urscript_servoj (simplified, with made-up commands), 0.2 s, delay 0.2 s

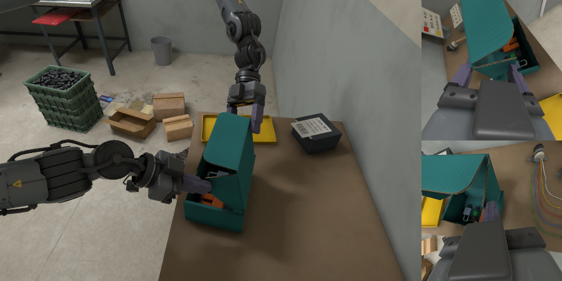R joints 40 23 -79 90 -4 -34 58, 532 83 174, 61 55 -57, 65 -76 -5, 0. L joints 68 65 -107 89 -12 26 12, 518 286 192, 34 -71 -62, -84 6 -53, 78. Torso joints 606. Base. Camera 728 -185 651, -39 59 -70, 83 56 1
right: servoj([0.6922, 0.3927, -1.3853, 1.5674, -0.0658, -0.5859, 1.0168])
right: rq_move(255)
left: servoj([1.1836, 1.1328, -1.8723, 1.5472, -0.2125, 0.4467, 0.2034])
left: rq_move(44)
set_torso([0.606])
set_base([0.000, 0.000, 0.0000])

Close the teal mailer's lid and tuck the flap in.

right: servoj([0.6465, 0.4057, -1.4567, 1.5462, 0.0478, -0.5452, 0.9706])
left: servoj([1.0430, 1.1877, -1.8972, 1.6879, 0.0527, 0.2338, -0.0172])
left: rq_move(45)
set_torso([0.605])
